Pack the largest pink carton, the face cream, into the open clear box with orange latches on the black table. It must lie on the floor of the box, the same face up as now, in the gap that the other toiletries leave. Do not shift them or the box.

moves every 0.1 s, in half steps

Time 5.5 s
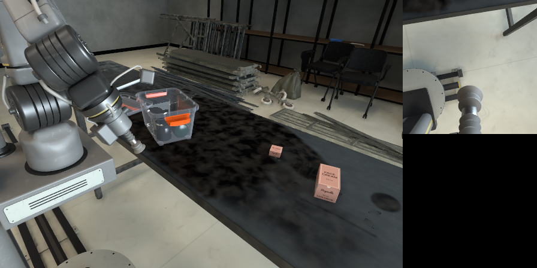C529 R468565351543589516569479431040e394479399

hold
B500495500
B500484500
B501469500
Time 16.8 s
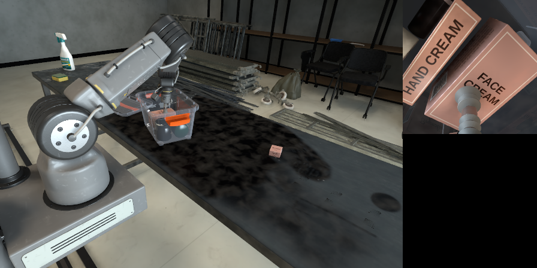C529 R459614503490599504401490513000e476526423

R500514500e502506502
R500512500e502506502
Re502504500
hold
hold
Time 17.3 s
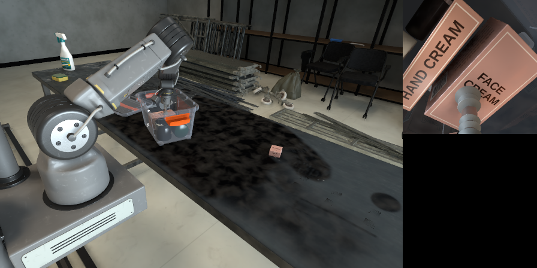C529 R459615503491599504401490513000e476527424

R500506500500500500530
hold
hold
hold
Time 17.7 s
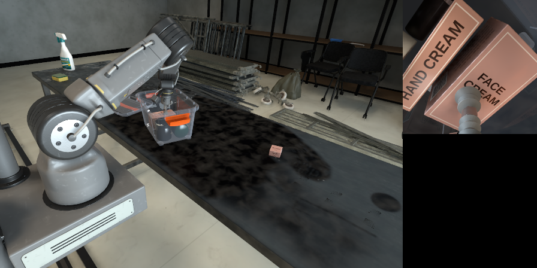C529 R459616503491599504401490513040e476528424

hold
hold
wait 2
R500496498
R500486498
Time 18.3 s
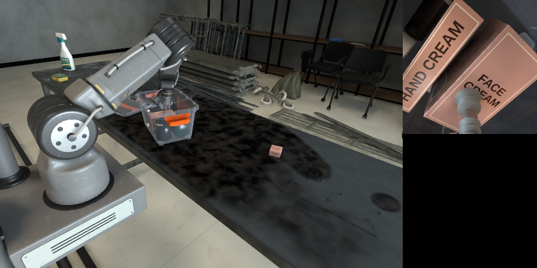C529 R459615503491599504401490513040e476527423

R499468494
R496446489
R494428479500500498500
R492416466502500498500e497442453
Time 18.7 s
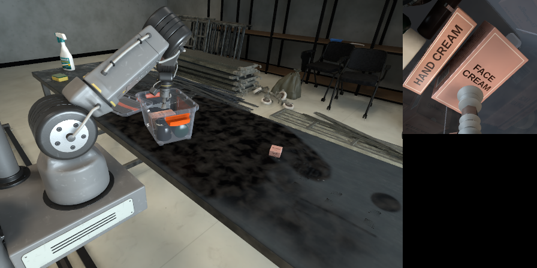C529 R458604500491600504401491513040e475520419

R489414459509500496500
R490418457518502489500
R488426457527502485500
R488432457529502485500
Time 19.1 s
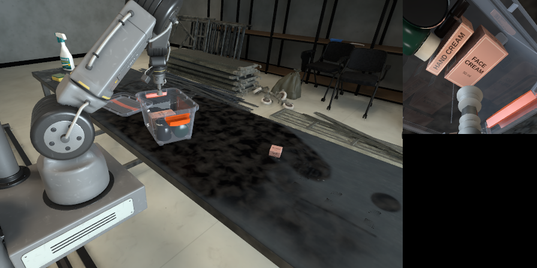C529 R456586490499598518401496513040e470502403

R490438457527500485500e448430419
R489440459525500486500
R490450464518502489500
R493466474511500494500
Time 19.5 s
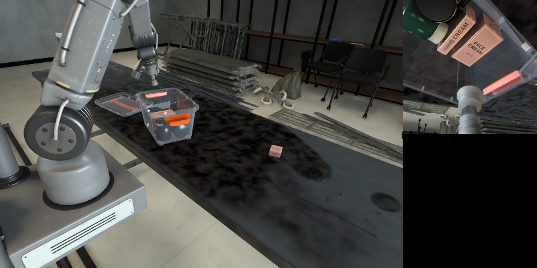C529 R453573481509593536401504514040e456488386

R496482487
hold
R500500500500500500500
hold
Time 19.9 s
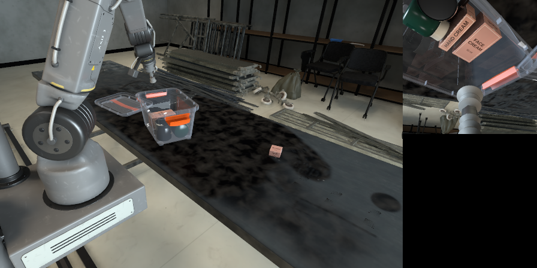C529 R453571480510592538401505514040e454486383

hold
hold
hold
hold
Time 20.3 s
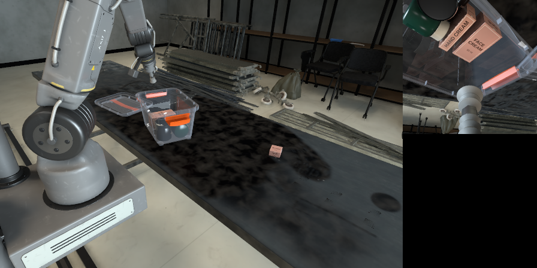C529 R453571480510592538401505514040e454486383

hold
hold
hold
hold
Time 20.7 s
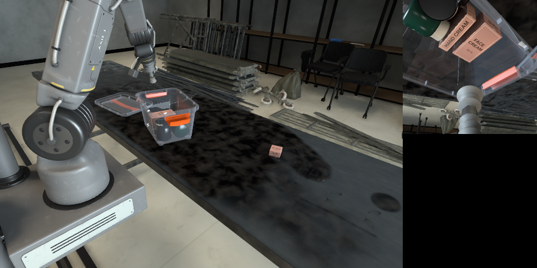C529 R453571480510592538401505514040e454486383

done
